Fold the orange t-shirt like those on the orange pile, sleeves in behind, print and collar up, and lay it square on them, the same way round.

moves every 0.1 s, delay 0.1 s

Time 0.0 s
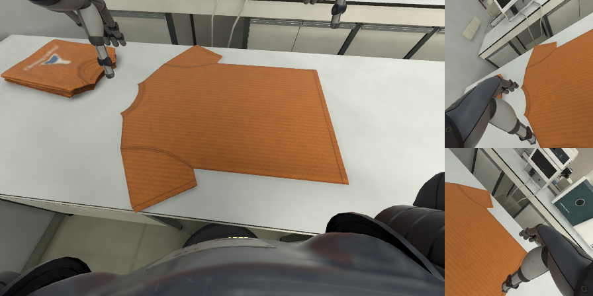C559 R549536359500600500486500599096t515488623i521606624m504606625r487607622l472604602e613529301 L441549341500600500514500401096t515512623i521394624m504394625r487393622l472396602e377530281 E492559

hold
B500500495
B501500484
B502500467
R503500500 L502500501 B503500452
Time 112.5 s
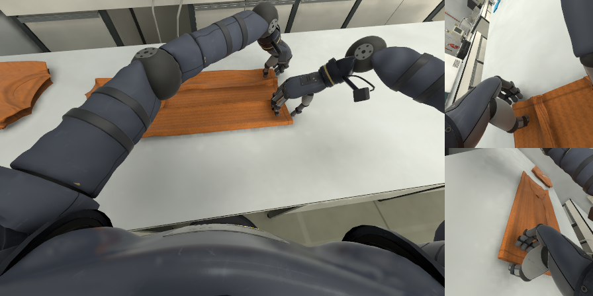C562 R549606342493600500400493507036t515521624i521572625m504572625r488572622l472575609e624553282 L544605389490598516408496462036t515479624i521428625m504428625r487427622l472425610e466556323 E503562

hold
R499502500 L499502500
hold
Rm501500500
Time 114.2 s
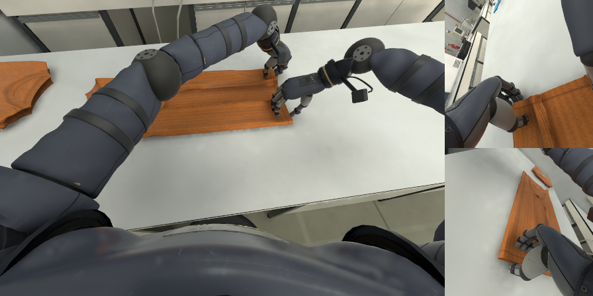C562 R548606342493600500401493507032t515522624i521569625m504570625r488571622l472573609e624553282 L544606389490598516407497462033t515477624i521430626m504429625r487430622l472427610e465557323 E503562

R497502501t500504500i500495500m500495500r500495500l500495500 L496503499t500495500i500507499m500505500r500506500l500505500
R498502501t500504500i500494500m500495500r500495500l500495500 L497502500t500495500i500506500r500506500l500506500
R498503500t500504500i500495500m500495500r500495500l500495500 L497502500t500496500i500505500m500505500r500506500l500506500
R497503500t500504500i500494500m500495500r500495500l500495500 L497502499t500495500i500505500m500505500r500506500l501506500
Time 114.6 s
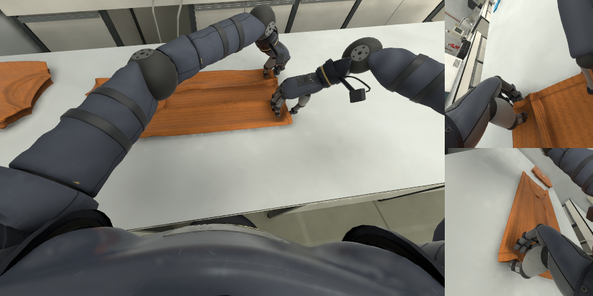C562 R547606342493600500401493507019t515528624i521562626m504563625r488563622l472565609e624553283 L543606389490598516408497462019t515471625i521439626m504436625r487438622l472434610e463557324 E503562

R497503500t500505500i500494500m500495500r500495500l500495500 L497502499t500495500i500506500m500505500r500506499l501506500
R498503501t500505500i500494500m500495500r500495500l500495500 L496502500t501495500i500506500m500505500r500506499l500506500
R498503501t500505500i500494500m500495500r500494500l500495500 L496502500t501494500i500507500m500505500r500506500l500506500
R498503500t500506500i500493499m500495500r500494500l501495500 L497503500t501494500i500507499m500505500r500505500l500506499
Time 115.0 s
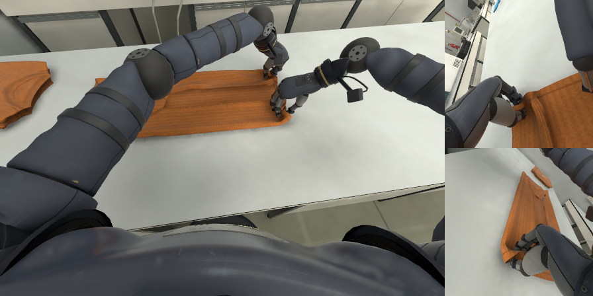C562 R546606343493600500401493507010t515531625i521556626m504557625r488557622l472559609e623553284 L542606388490598516408497462008t514466625i521445626m504442625r487446621l472442610e461557324 E503562

R498503500t500507500i500493499m500495500r500494500l501495500 L497503500t500494500i500508498m500505500r500505500l500506499
R498502500t501508499i500493498m500495500r500494500l500495500 L497503499t500493500m500505500r500505500l500506500
R498503500t501509499m500495500r500494500l500495500 L497502500t500495499m500506499
Rt501505499m500494500l500495500 L497503500t501497499i499503499m500507499l500503500
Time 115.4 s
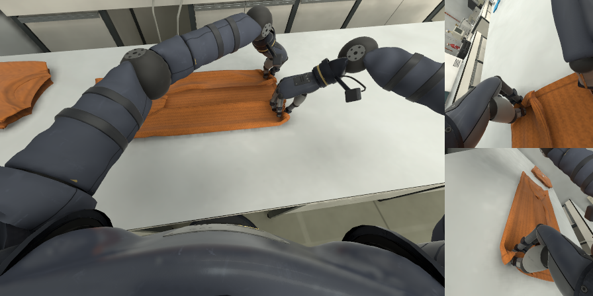C562 R544606343493600500401493507002t514534626i522550625m504553626r488550622l472553609e623553284 L541606387490598516408497462002t514463626i522448626m504446627r487452622l472449609e460557325 E503562

R500503500t501507498i499498499m500498499 Lt501493498i499504499m500504498
Rt502522492i498491496m501495497 L499502501t502478493i499511496m500506497
R501503501t504535485i498484493m501492495 Lt504465485i498519492m501509495
Rt506542479i498479490m501489494 Lt506458478i498522489m501512493
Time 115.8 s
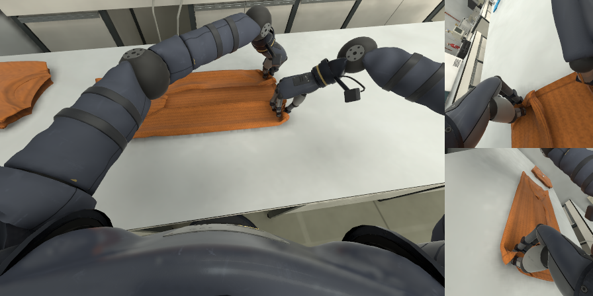C562 R544606343493600500400493507000t514535625i521550625m504551625r488547622l472549609e623553284 L540606388490598516408497462000t514463626i522449626m504447627r487453622l472451609e459557325 E503562

Li497522490m501513493
R500502500
hold
Ri498478489
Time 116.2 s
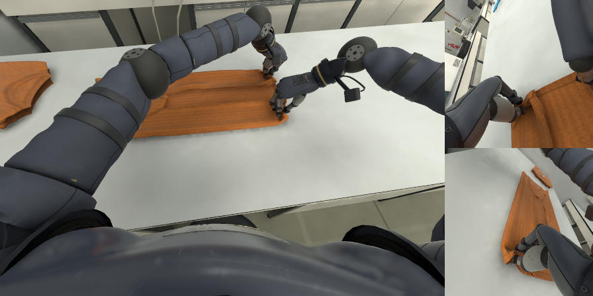C562 R544606343493600500400493507000t514537625i520551626m503551625r488547622l472548609e623553284 L540606388490598516408497462000t514461625i521450626m505446627r487453622l472451609e459557325 E503562

hold
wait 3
R500496500 L499496500
R498490500 L497490501
R497485499 L496485501501500500500
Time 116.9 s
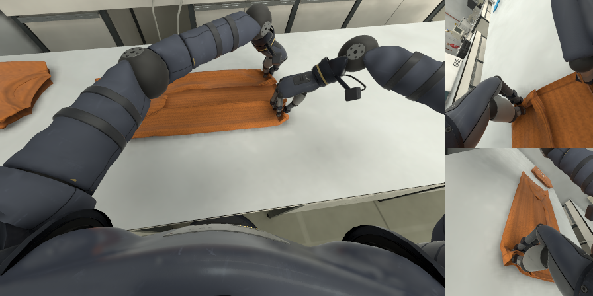C562 R544605342493600500400493507000t515538625i522551626m503550625r488546622l472548609e623553284 L540605387489598516408496462000t514461625i521449626m505445627r487453622l472451609e459557325 E503562

R495483499 L495482500e493487503
R494481499501499500500 L494481500501501500500
R493480498 L493480500
R492480499 L492480500501500500500t506463480
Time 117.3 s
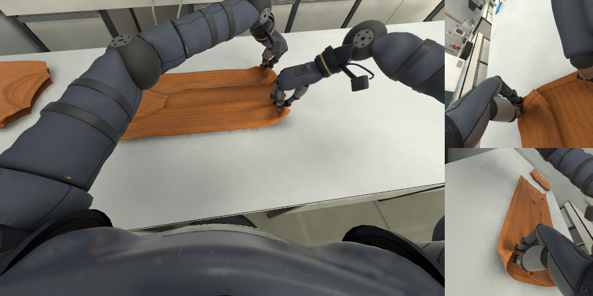C562 R542598342493600500400493507000t515538625i522551626m503550625r488546622l472548609e622551285 L538598388489598517407497462000t513458624i521449626m505449626r487453622l472451609e456552326 E503562

R490480499 L490480500
R488480498 L487480499
R485479498500500499500 L485479498
R483479498e492486510 L483479498501501500500
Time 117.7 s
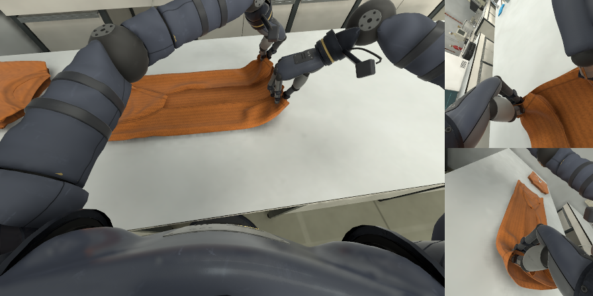C562 R538588341493600500400493506000t515538625i522551626m503550625r488546622l472548609e621548287 L533588387489598518407497462000t513458624i521449626m505449626r487453622l472451609e451548326 E503562

R481479498500500499500 L481478498
R479479498 L479479497
R478478497500500499500 L479479497
R479478498 L479478497500500499500
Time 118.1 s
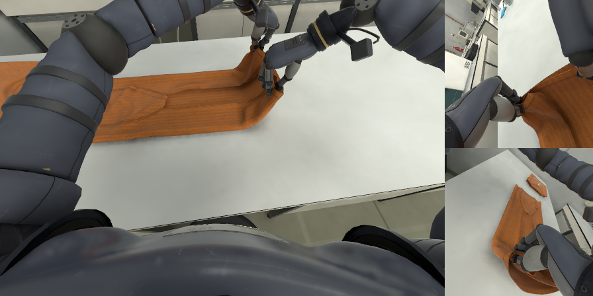C562 R529579340495600500400495506000t515538625i522551626m503550625r488546622l472548609e617543292 L525580386490597520407497463000t513458624i521449626m505449626r487453622l472451609e442544327 E503562

R479478498 L479478497501501499500
R478478497 L478478497e479488497
R478477497500500499500e486484511 L478477497
R478478497e484481511 L477477498
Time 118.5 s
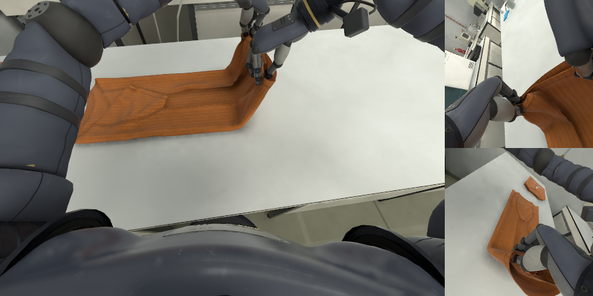C562 R520570339495600500400495506000t515538625i522551626m503550625r488546622l472548609e612538297 L515570385491597521407499464000t513458624i521449626m505449626r487453622l472451609e433540326 E503562

R477478497 L477478497501500500500
R477479497 L477479497
R477479497500500499500 L477479497
R477480498 L477480498
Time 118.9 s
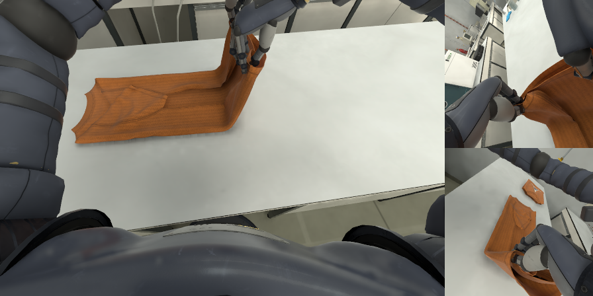C562 R510560338497600500400497506000t515538625i522551626m503550625r488546622l472548609e605531302 L505560384491597522407499464000t513458624i521449626m505449626r487453622l472451609e425536324 E503562

R476480497 L477481497500501500500
R477481497500501499500 L477481497
R477482497 L476482497501500500500
R477484497e480485506 L477484497
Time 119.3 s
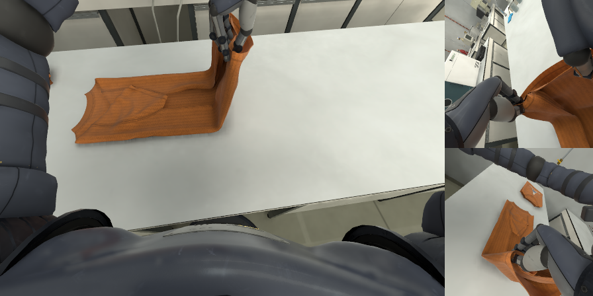C562 R500552337498600500400498507000t515538625i522551626m503550625r488546622l472548609e596525306 L495552383491597522406500465000t513458624i521449626m505449626r487453622l472451609e418533322 E503562

R477485497e480485505 L477485497
R478485497 L478485498500501500500
R478486497500500499500 L478486497
R478487498 L479487497501500499500
